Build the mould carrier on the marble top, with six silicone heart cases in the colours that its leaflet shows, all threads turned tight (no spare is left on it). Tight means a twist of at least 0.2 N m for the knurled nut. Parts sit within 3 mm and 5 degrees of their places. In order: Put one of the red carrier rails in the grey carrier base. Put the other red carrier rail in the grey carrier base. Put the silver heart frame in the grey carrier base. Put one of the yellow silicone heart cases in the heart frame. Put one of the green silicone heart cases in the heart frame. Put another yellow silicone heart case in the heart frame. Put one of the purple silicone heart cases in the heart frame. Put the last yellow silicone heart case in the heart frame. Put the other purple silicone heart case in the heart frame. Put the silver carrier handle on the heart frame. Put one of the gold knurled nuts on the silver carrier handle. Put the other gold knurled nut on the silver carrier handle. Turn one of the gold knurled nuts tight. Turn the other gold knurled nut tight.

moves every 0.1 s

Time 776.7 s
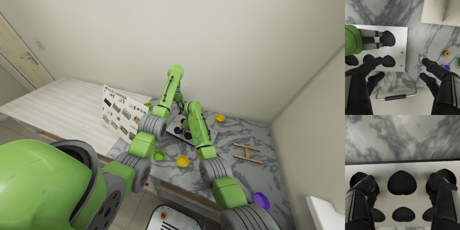C545 R529665364501600500417501555115t515433649i518563649m482560650r482440650e541614288 L505631395500600500415500552081t518548647i518452647m482452647r482548647e481592324 E521546

R502474500i484439494m484443493r486554494
R504468504i484439495m484443494r486554495
R506475507i484439495m484443494r486554495
R508492511i484439495m484443494r486554495
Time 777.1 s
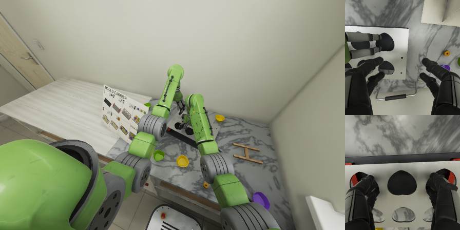C545 R530655367501600501417500555115t515433649i518563649m482560650r482440650e541609291 L505631395500600500415500552081t518548647i518452647m482452647r482548647e481592325 E521546

R507504509500500500500i484439495m484443494r486554495
R504503504i484439494m484443493r486554494
R502499500i484439495m484443494r486554495
Ri484439495m484443494r486554495
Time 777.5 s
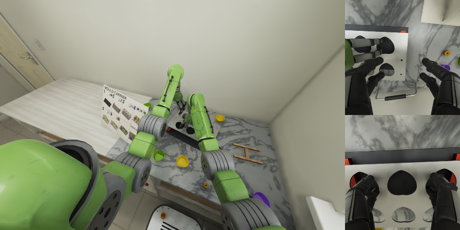C545 R532657369501600500417500555115t515433649i518563649m482560650r482440650e542607293 L505631395500600500415500552081t518548647i518452647m482452647r482548647e481592324 E521546

Ri484439495m484443494r486554495
Ri484439495m484443494r486554495
R500499497i484439495m484443494r486554495
R498502493i484439495m484443494r486554495
